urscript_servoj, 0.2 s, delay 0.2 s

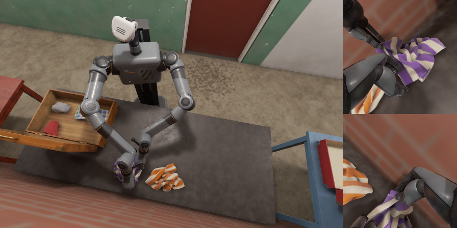R joints 87 33 -103 64 67 -46 73, 773 -101 886, 0 1 -100, 99 -12 0, 0, tips 16 36 123, 24 51 125, 6 54 124, -13 48 121. L joints 76 31 -94 85 45 -45 70, 638 -58 821, 0 0 -100, -91 40 1, 45, tips 17 -16 124, 26 -78 125, 6 -78 124, -15 -78 121. Torso joints 626. Base. Camera 797 108 1999, -39 7 -92, 12 99 3
servoj([1.5218, 0.5841, -1.7925, 1.1096, 1.1737, -0.7974, 1.2792]) # right
rq_move(255) # right
set_thumb([0.016, 0.036, 0.123]) # right
set_index([0.024, 0.051, 0.125]) # right
set_middle([0.006, 0.054, 0.124]) # right
set_ring([-0.013, 0.048, 0.121]) # right
servoj([1.3313, 0.5407, -1.6480, 1.4753, 0.7820, -0.7814, 1.2145]) # left
rq_move(135) # left
set_thumb([0.017, -0.016, 0.124]) # left
set_index([0.026, -0.078, 0.125]) # left
set_middle([0.006, -0.078, 0.124]) # left
set_ring([-0.015, -0.078, 0.121]) # left
set_torso([0.626])
set_base([0.000, 0.000, 0.0000])

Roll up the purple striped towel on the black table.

servoj([1.5230, 0.5848, -1.7926, 1.1124, 1.1729, -0.7993, 1.2809]) # right
set_thumb([0.023, 0.077, 0.101]) # right
set_index([0.022, 0.025, 0.111]) # right
set_middle([0.006, 0.042, 0.118]) # right
set_ring([-0.012, 0.048, 0.121]) # right
servoj([1.3182, 0.4264, -1.6391, 1.2849, 0.8160, -0.7552, 1.1931]) # left
set_index([0.026, -0.077, 0.125]) # left
set_ring([-0.016, -0.078, 0.121]) # left
set_base([0.000, 0.000, -0.0001])
